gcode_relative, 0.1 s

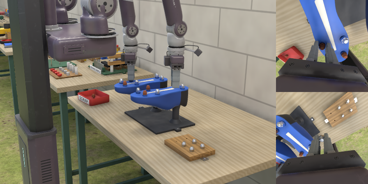R 377 -199 234, 0 0 -100, -42 -91 0, 16. L 349 126 192, 0 0 -100, -55 -84 0, 25. Base. Camera -439 -1363 641, 46 84 -30, 87 -49 -1

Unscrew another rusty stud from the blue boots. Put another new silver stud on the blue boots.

T1 G91 G1 X0.0 Y0.0 Z0.0 A0.0 B0.0 C0.0 S11.9
T2 G91 G1 X0.3 Y1.1 Z-0.4 A-0.2 B-0.2 C-12.3 S24.7
